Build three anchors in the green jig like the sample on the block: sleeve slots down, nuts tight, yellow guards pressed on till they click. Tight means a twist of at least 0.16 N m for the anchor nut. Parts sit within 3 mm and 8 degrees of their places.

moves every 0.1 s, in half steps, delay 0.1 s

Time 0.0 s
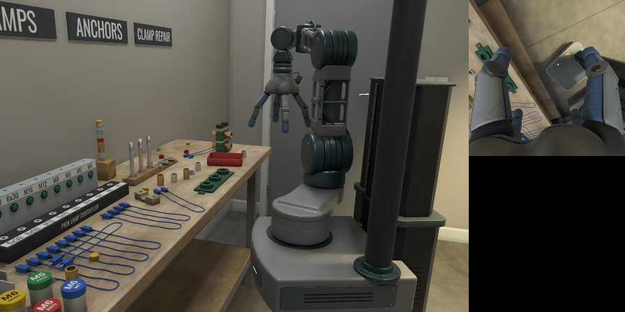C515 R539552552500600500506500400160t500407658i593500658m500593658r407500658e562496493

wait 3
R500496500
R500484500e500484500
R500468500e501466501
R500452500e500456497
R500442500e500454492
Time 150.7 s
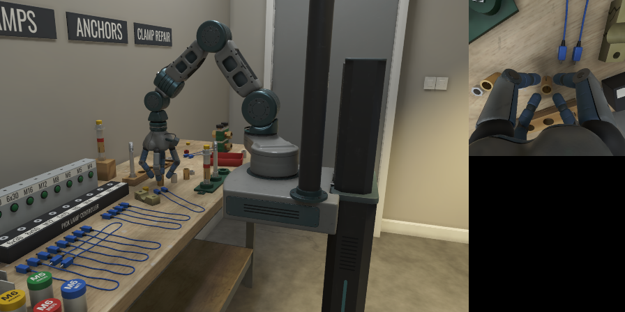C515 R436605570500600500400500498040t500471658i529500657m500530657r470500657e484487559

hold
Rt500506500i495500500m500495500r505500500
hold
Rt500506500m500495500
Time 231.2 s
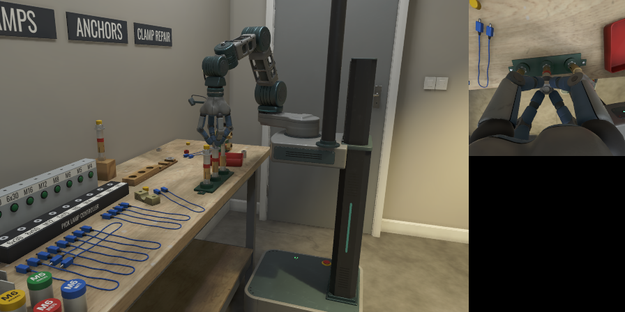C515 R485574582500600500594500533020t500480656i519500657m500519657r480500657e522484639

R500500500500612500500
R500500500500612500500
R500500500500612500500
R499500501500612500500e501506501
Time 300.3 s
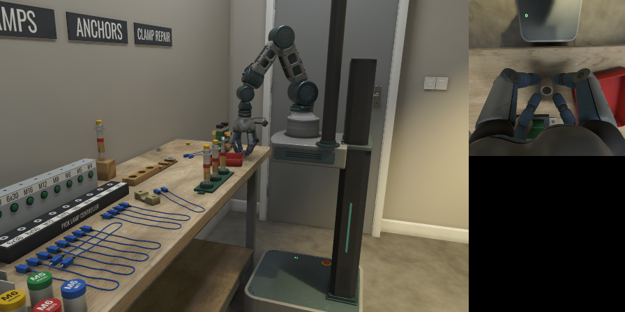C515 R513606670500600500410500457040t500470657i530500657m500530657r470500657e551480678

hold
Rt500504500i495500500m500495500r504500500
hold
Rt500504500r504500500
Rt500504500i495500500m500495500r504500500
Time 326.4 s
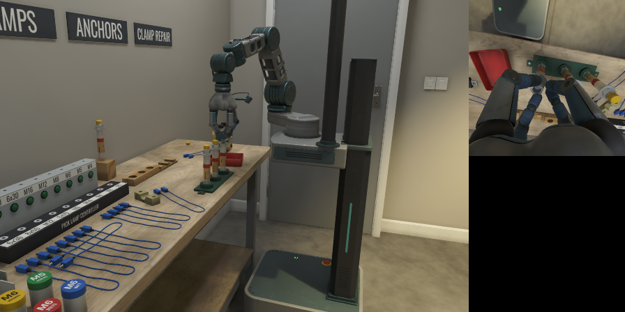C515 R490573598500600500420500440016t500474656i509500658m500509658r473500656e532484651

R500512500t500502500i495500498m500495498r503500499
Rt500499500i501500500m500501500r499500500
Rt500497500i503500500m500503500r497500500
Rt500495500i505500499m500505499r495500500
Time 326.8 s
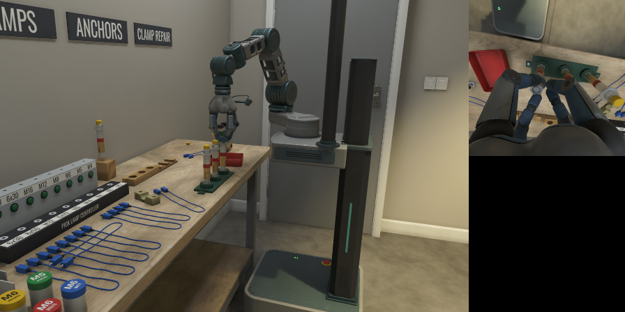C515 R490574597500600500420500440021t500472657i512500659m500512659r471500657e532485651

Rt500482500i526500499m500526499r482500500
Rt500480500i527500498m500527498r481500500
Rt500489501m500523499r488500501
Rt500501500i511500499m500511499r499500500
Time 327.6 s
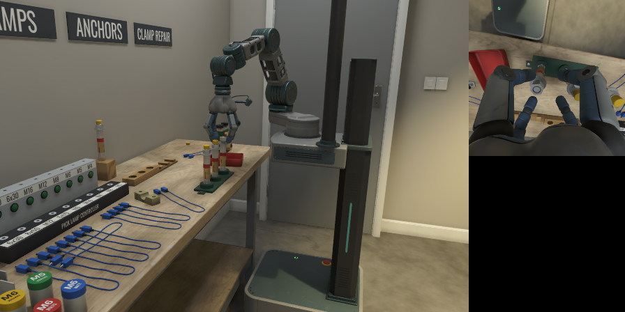C515 R490574598500600500420500440061t500460658i540500658m500540658r460500658e532485651

hold
R502500510
R502500518
R502500524
R502500524500494500500
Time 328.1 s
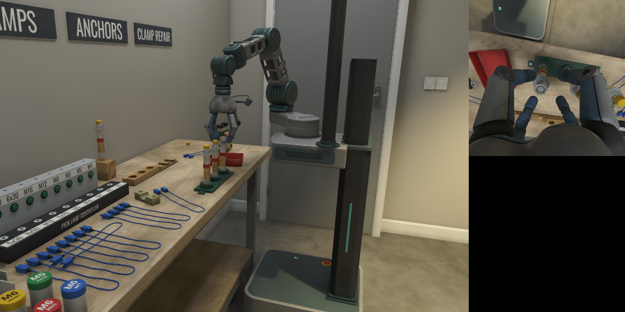C515 R491575601500600500420500440061t500460658i540500658m500540658r460500657e533484653

R500498514500458500500
R500500506500418500500
R500500500500396500500
R500500500500394500500
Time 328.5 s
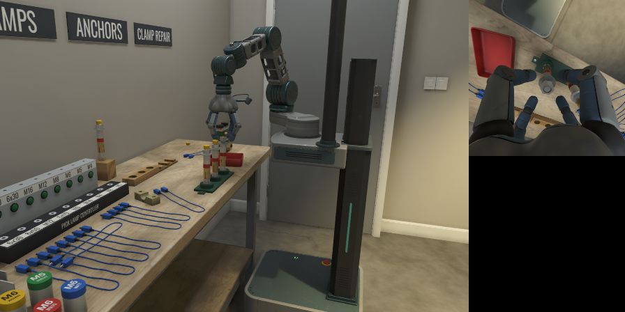C515 R491574603500600500458500409061t500460658i540500658m500540658r460500657e533482654

R500498500500394500500
R500500500501394501500e500502497
R500500500501392501500
R501500501500392500500
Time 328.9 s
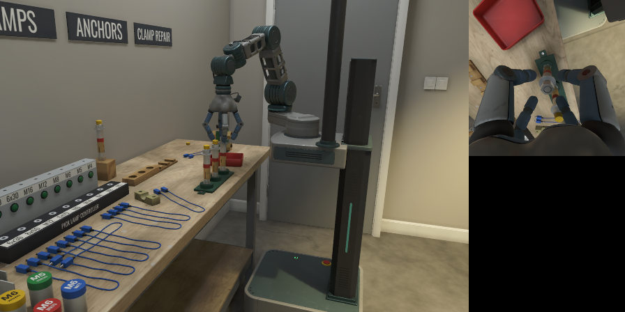C515 R491574603500600500533500406061t500460658i540500658m500540658r460500657e533482654

R500500500500394500500
R499500499500394500500
R501500499501394501500
R500500500501394501500
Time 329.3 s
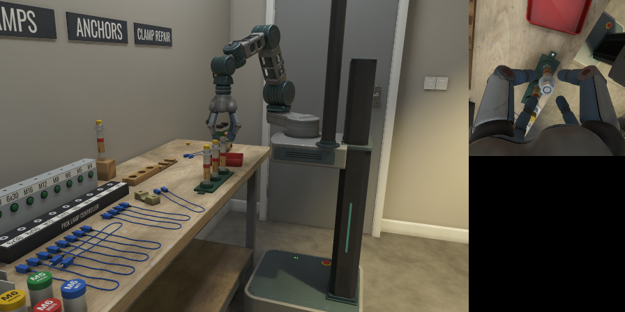C515 R491574602500600500590500456061t500460658i540500658m500540658r460500657e532481654

R500500500500394500500
R500500500500400500500e503504500
R500500500500436500500
R501498501500476500500
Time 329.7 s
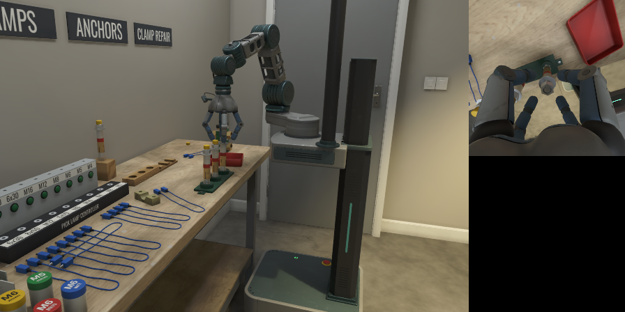C515 R491574603500600500598500520061t500460658i540500658m500540658r460500657e532481654

R500500500500496500500
R500500500t500505500i495500500m500494500r505500500
hold
Rt500505500i495500500r505500500
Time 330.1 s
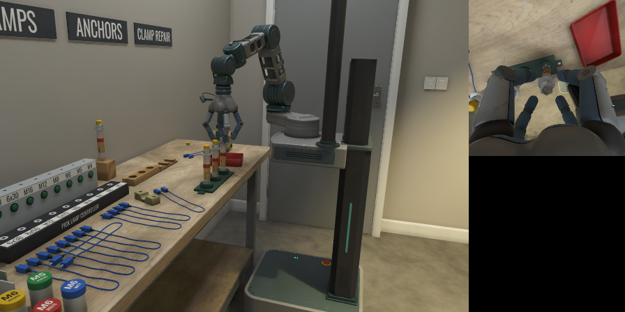C515 R491574603500600500598500522053t500464658i537500658m500536658r463500657e532481654

Rt500505500i495500500m500494500r505500500
Rt500505500i495500500m500494500r505500500
Rt500505500i495500500m500494500r505500500
Rt500505500i495500500m500494500r505500500
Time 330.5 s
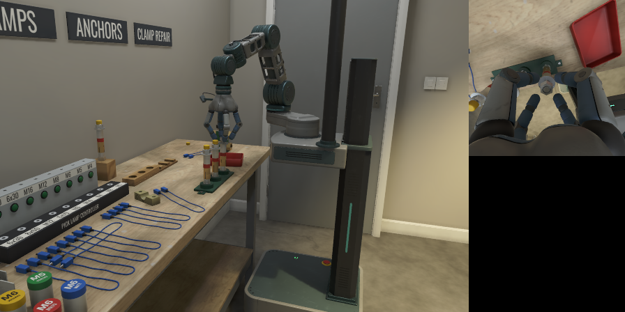C515 R491574603500600500598500521041t500470658i531500658m500530658r468500657e532481654

Rt500505500i495500500m500494500r505500500
Rt500505500i495500500m500494500r505500500
Rt500505500i495500500m500494500r505500500
Rt500505500i495500500m500494500r505500500
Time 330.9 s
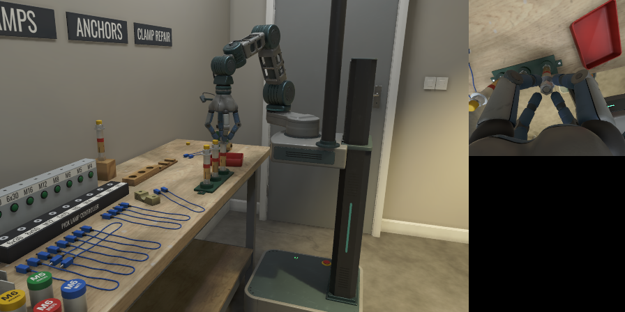C515 R491574603500600500598500521028t500476658i526500658m500523658r474500657e532481654

Rt500505500i495500500m500494500r505500500
Rt500505500i495500500m500494500r505500500
Rt500501500i495500500m500500499r505500500
Rt500500499i495500500r502500500
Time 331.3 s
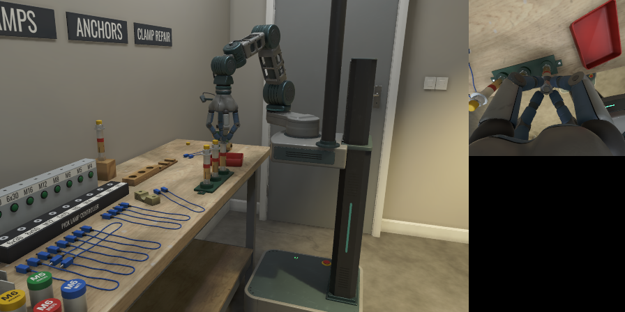C515 R491574603500600500598500521023t500479658i521500658m500521659r479500658e532481654

Rt500504498i496500498m500493497r504500498
Rt500508497i491500496m500486495r509500496
Rt500512495i486500492m500481492r515500492
Ri485500492m500481491r516500492
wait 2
R500500500500544500500
R500500500500590500500
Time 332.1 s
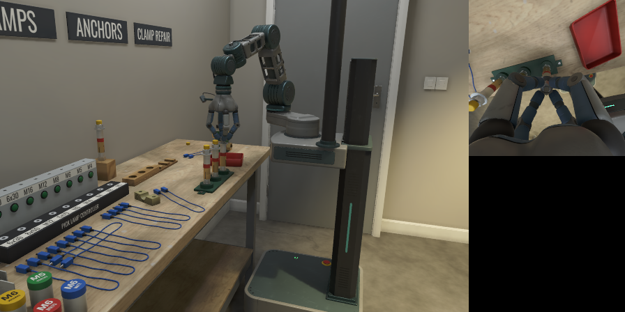C515 R491574603500600500598500518020t500480657i519500657m500519658r480500657e532481654

R500500500500610500500
R500500500500612500500
R500500500500612500500
R500500500500612500500
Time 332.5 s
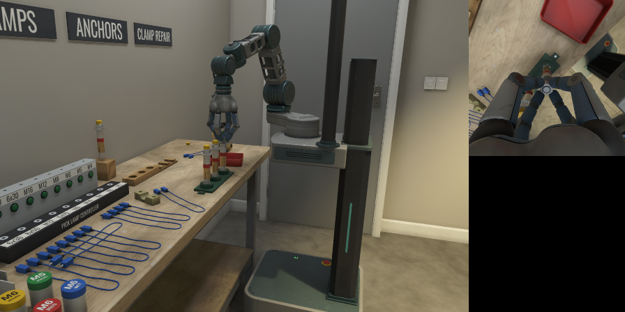C515 R491574602500600500583500444020t500480657i519500657m500519658r480500657e533481654

R499500501500612500500e504508498
R499500501500612500500
R500500500500612500500
R500500500500612500500
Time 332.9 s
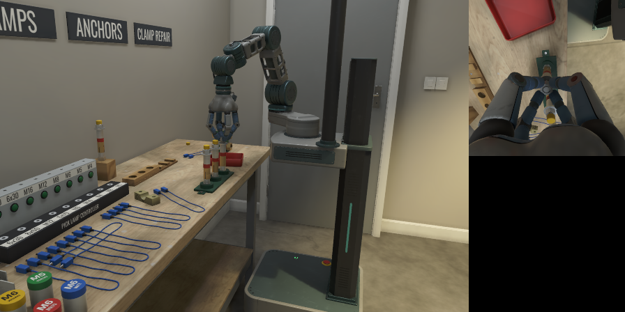C515 R491574603500600500516500401020t500480657i519500657m500519658r480500657e533482654

R500500500500612500500
R501500501500612500500
R499500501500612500500e504510498
R499500501500612500500
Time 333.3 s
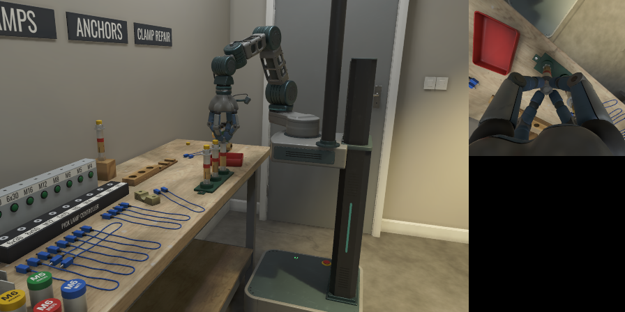C515 R491575602500600500440500420020t500480657i519500657m500519658r480500657e534483654

R501500501499612499500
R500500500499610499500
R500500500500610500500
R500500500500612500500
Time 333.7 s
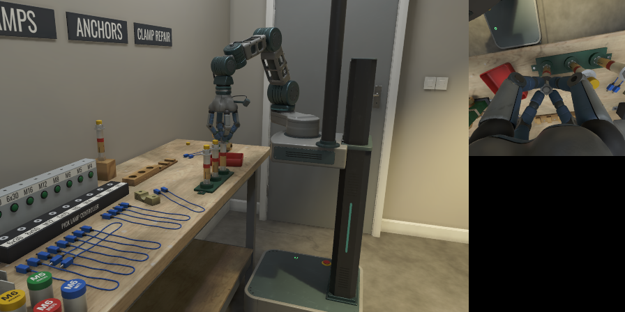C515 R491575603500600500401500488020t500480657i519500657m500519658r480500657e534484654

R500500500500612500500e506508500
R500500500500612500500
R501500501500612500500
R500500500500612500500m499483491
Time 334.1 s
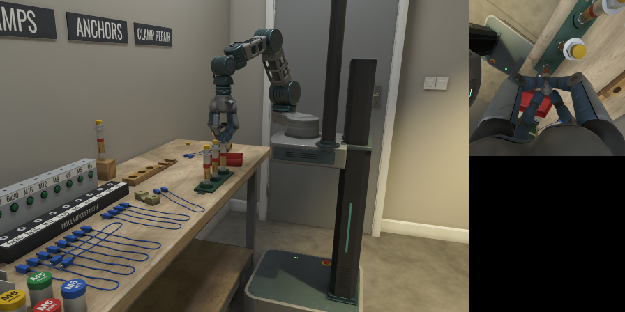C515 R491575602500600500423500563020t500480657i519500657m500519658r480500657e535485654

R499500501500612500500
R500500500500612500500
R500500500499612501500
R500500500499604501500t500508496i489500494m499487494r512500494
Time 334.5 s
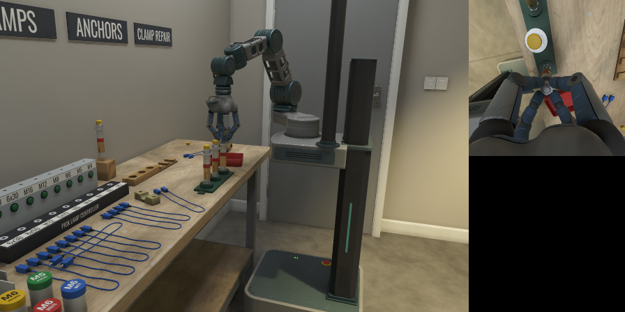C515 R491575603500600500493500600020t500480657i519500657m500519658r480500657e535485654

R500500500500566500500t500503499i496500498m500496498r504500498
R500500500500526500500t500499500i501500500m500501500r499500500
Rt500497500i503500500m500503500r497500500
Rt500495500i505500500m500505500r495500500
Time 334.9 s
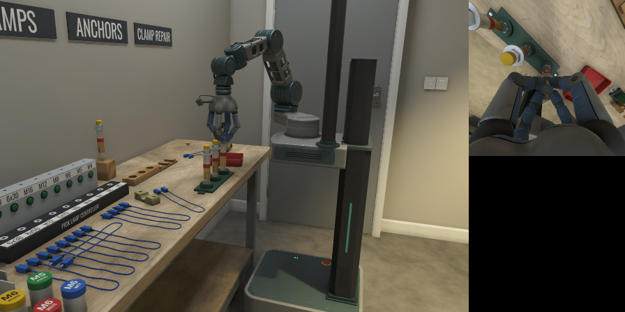C515 R491575602500600500532500595023t500479658i521500658m500521658r478500658e536486654

Rt500494500i506500500m500506500r494500500
Rt500496500i504500500m500505499r497500500
Rt500499500m500502499
R500500500500492500500
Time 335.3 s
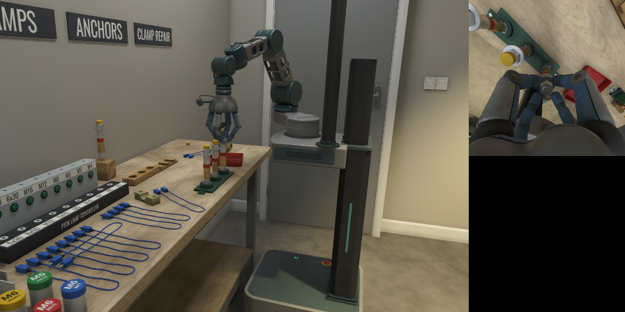C515 R491575603500600500532500595034t500473658i526500658m500526658r473500658e536486654

R500500500500454500500
R500500500500414500500
R500500500500392500500
R500500500500386500500
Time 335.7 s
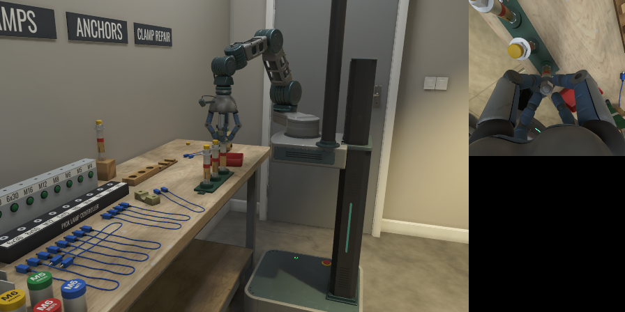C515 R491575602500600500491500600033t500474658i526500658m500526657r473500658e535485654

R500500500500386500500
R500500500500386500500
R500498500500386500500e499500499
R500500500500386500500
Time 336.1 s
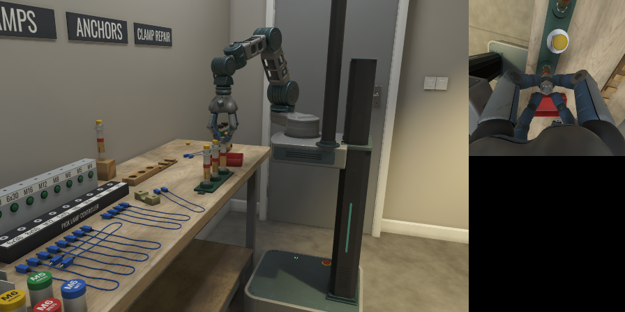C515 R491575602500600500421500561033t500474658i526500658m500526657r473500658e534483654

R501500501501386501500
R500500500501386501500
R500500500500388500500
R500500500501388499500
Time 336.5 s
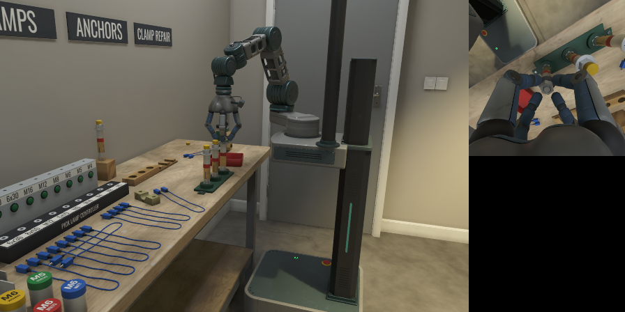C515 R491575602500600500401500483033t500474658i526500658m500526657r473500658e533482654

R500500500500386500500
R500500500500386500500e500502500
R500498500500386500500
R500498500501386501500
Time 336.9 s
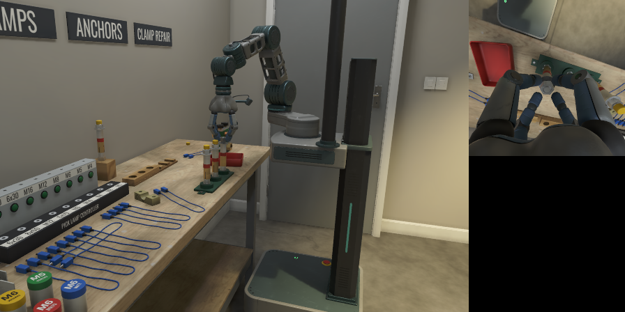C515 R491575603500600500445500417033t500474658i526500658m500526657r473500658e533482654

R499500499501386501500
R500500500500386500500
R501500501500386500500
R500500500500386500500
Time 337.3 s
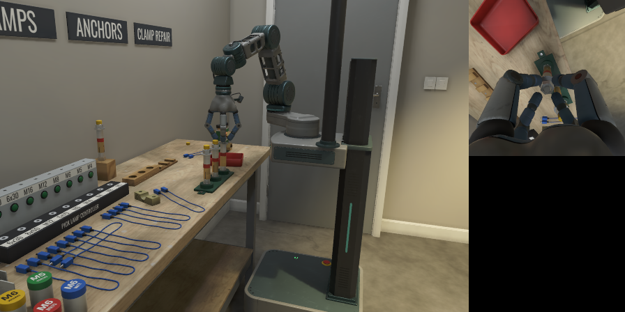C515 R491575603500600500524500403033t500474658i526500658m500526657r473500658e532481654

R500500500501388501500
R500500500501388501500
R500500500500386500500e501500501
R500500500500386500500
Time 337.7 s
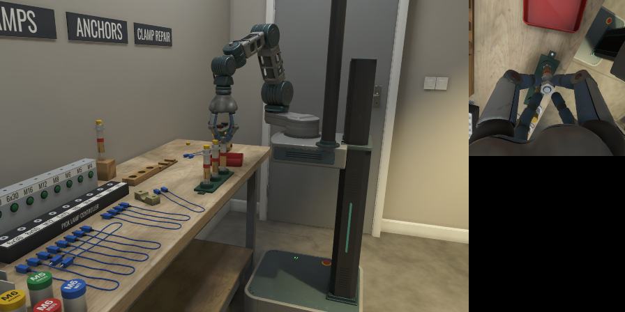C515 R491575603500600500587500451033t500474658i526500658m500526657r473500658e532480654

R501500501500386500500
R500500500500386500500
R499500499500386500500
R500500500500394500500
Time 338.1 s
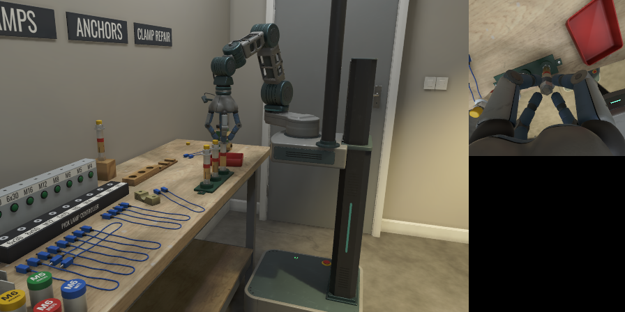C515 R491575602500600500595500531033t500474658i526500658m500526657r473500658e531480654

R501500501500432500500
R500500500
hold
Rt500505500i495500500m500496500r505500500
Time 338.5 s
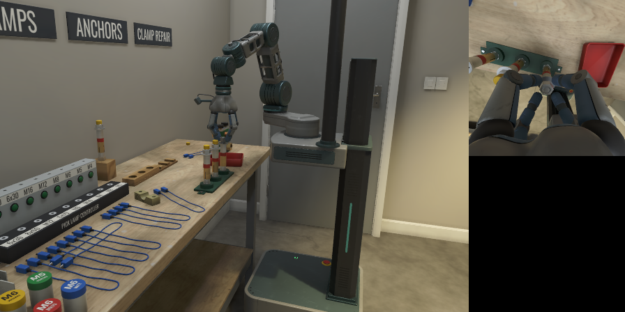C515 R491575603500600500575500566033t500474658i526500658m500526657r473500658e531479654

hold
Rt500505500i495500500m500496500r505500500
Rt500505500i495500500m500495500r505500500
Rt500501500i495500500r505500500
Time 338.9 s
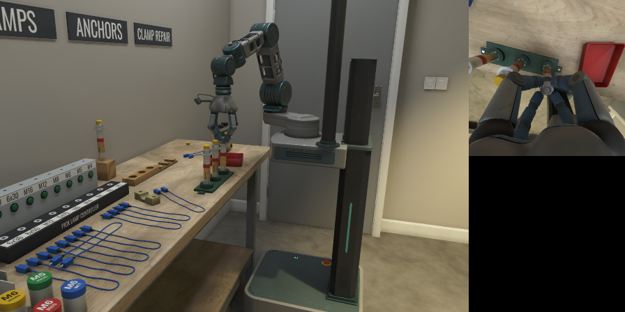C515 R491575602500600500575500566024t500479658i521500658m500522657r478500658e531479654

Rt500501500i499500500m500499500r501500500
Rt500505497i494500496m500494497r506500496
Rt500509495i488500493m500489494r512500493
Rt500511495i484500492m500485493r516500492
Ri485500493m500486493
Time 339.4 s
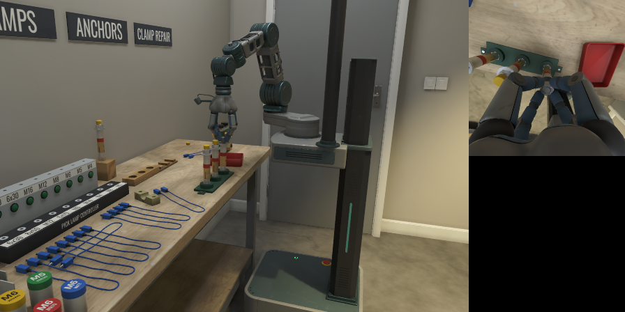C515 R491575602500600500575500566020t500481657i519500657m500520657r480500657e531479654

hold
Ri486500493
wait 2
R500498500500544500500e506506503
R500498500500590500500
R501498501500612500500
R500498500500614500500
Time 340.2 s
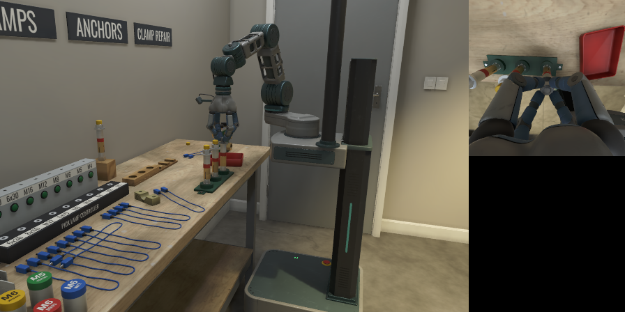C515 R491575603500600500595500530020t500481657i519500657m500520657r480500657e532480654

R500498500500614500500
R500498500500614500500
R500498500500614500500
R500498500500614500500e506508500
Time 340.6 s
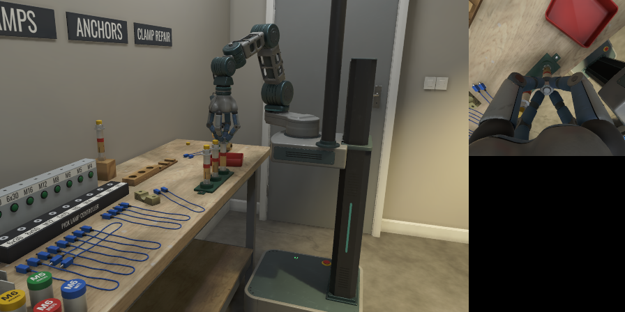C515 R491575603500600500587500451020t500481657i519500657m500520657r480500657e532480654

R500498500500614500500
R501498501500614500500
R500500500500614500500
R500498500500614500500
